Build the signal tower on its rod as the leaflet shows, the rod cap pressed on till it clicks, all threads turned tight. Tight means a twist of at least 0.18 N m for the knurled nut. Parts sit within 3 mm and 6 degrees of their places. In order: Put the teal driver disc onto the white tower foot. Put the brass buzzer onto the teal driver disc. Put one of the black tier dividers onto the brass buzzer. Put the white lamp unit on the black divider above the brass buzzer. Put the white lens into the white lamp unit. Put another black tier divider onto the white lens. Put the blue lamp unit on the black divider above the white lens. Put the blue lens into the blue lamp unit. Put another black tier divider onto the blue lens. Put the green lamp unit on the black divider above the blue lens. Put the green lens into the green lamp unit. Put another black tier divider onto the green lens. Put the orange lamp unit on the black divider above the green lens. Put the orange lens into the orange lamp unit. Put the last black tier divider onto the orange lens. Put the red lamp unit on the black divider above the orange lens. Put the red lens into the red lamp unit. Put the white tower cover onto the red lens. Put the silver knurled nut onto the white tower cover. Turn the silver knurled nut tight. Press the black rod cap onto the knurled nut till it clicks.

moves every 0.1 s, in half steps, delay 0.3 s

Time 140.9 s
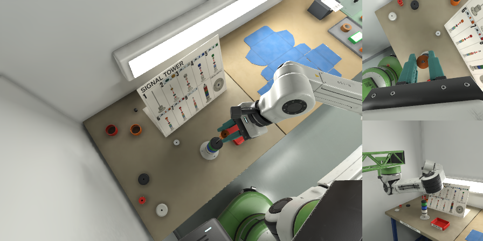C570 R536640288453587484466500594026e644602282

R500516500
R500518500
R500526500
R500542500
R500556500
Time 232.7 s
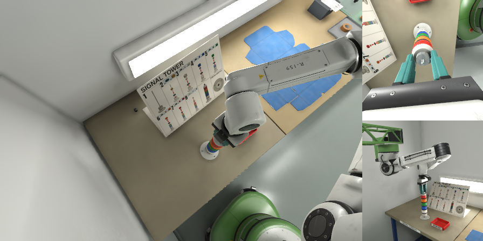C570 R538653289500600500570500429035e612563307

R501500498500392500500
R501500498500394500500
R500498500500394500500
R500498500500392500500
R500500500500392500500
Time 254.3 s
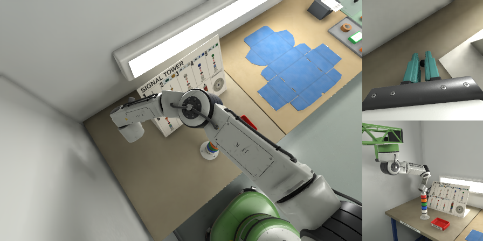C570 R446707338483571569597500524015e515608296

R505394460
R502392463
R501390466500498500500
R499388470500494500500
R500388475498490499500e523414501
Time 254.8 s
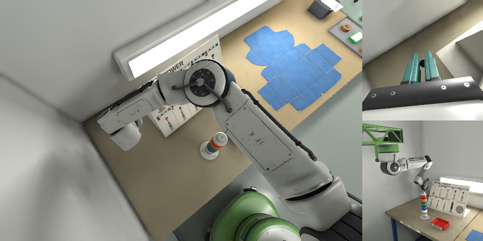C570 R448681327483571569597500524015e517586302

R499390478498488499500
R499388483498484499500e549434512
R501388484498480499500e563454521
R508388488498478499500e572460524
R512390489500474500500e582472527
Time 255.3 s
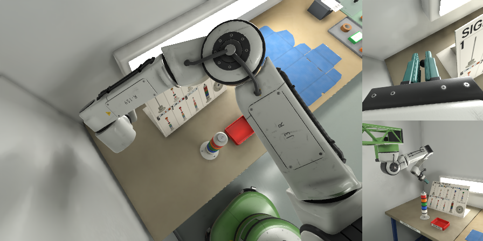C570 R448652319478571567595500532015e523564303

R523396493500468500500e596492534
R535406497498464499500e608508536
R546422501498462499500e613500527
R554442501498462499500e615508522
R563462500500462500500e620524519
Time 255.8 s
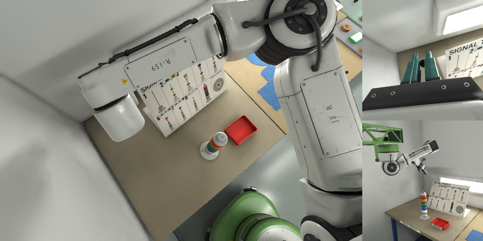C570 R452623316463572558584500554015e544555310

R572478499500462500500e625528510
R580492493500460500500
R588502489498460499500
R596512484498462499500
R600520479500462500500
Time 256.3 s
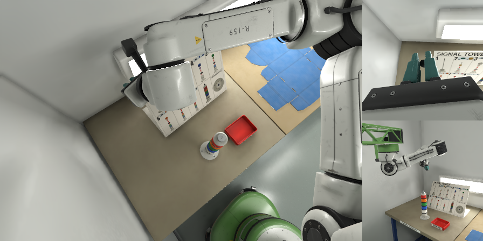C570 R468612316446573542561500579015e575558315

R602526473499464502500
R603532469499466502500
R603536465500468500500
R599540462500470500500
R596544458498472499500
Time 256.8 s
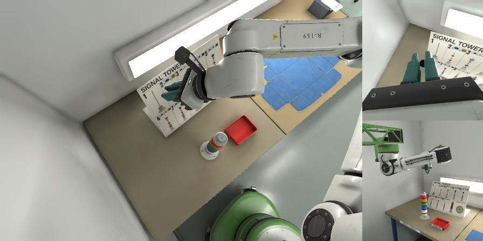C570 R494616311434572521531500595015e611568309

R595548456497472501500
R590554452499472502500
R584560450500474500500
R570560450498476499500
R555556455498480499500
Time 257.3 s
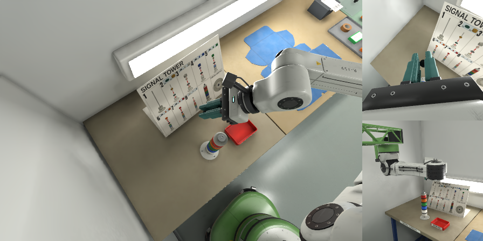C570 R520627300430571504505500600015e640587289

R537544466498486499500
R520530477500490500500
R508516488
hold
hold
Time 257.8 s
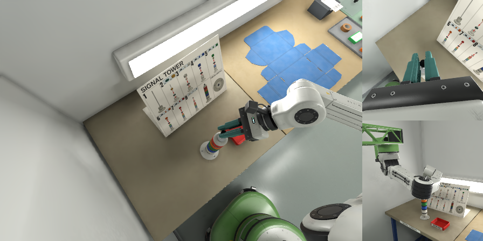C570 R535640289429570492488500599015e653605267

hold
R500506500499500497500
R500512500
R500516500
R500516500
R500514500
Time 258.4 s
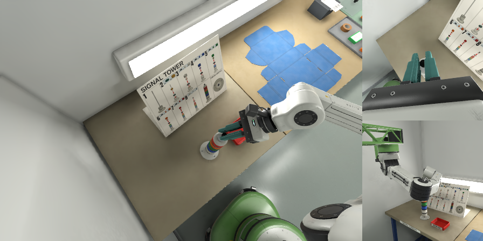C570 R535642288430571490487500599015e654606265

R500514500
R500514500
R500512500
R502518501
R502522501
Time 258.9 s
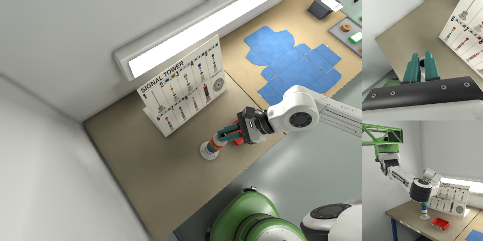C570 R535646288430571490486500599015e653608264

R500522500
hold
hold
hold
R500512500
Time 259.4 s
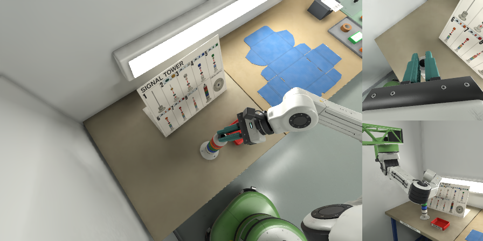C570 R535646288429570490487500599015e653610263

R500506500
R500502500
R500498500
R500496500
hold
hold
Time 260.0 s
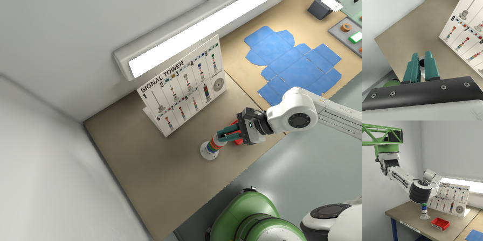C570 R535647288430571490487500599015e653609264

R502496501500500500521
hold
hold
hold
hold
hold
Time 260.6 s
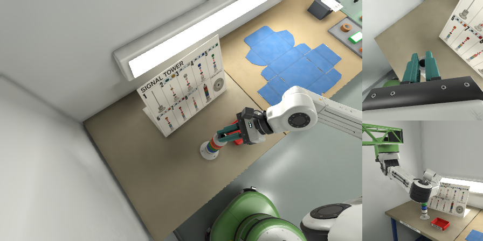C570 R535646288430571490486501599021e653609264

R504496499500500500524
R516486501
R532472504
R549456506
R557450506
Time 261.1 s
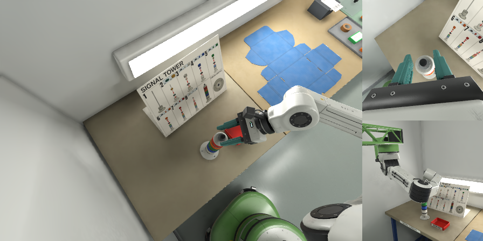C570 R536645288430571490487501599049e653608264

R557452506
R546460507
R532470504
R518484502
hold
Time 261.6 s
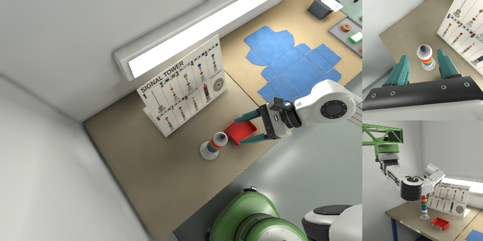C570 R549634290430571490487500599060e659603253

hold
hold
hold
R500498500
hold
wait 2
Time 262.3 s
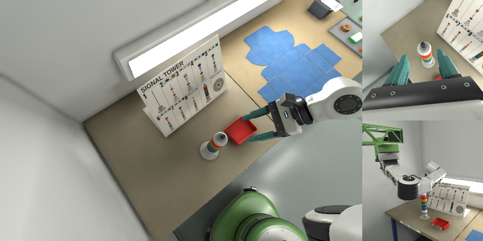C570 R553631290430571490487501599060e660601249

hold
R500500500
hold
hold
hold
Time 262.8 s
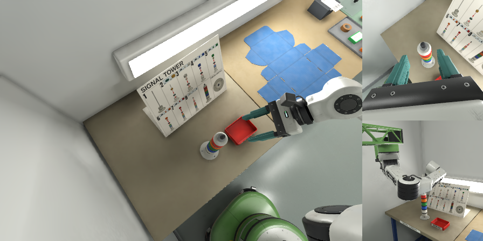C570 R553631290430571490486501599060e660601249

hold
hold
hold
hold
hold
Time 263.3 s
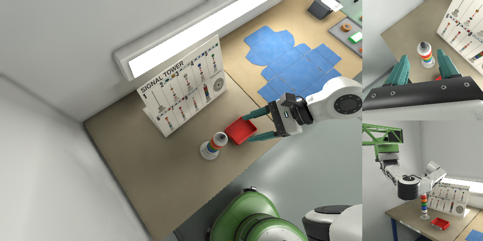C570 R553631290430571490486501599060e660601249

done
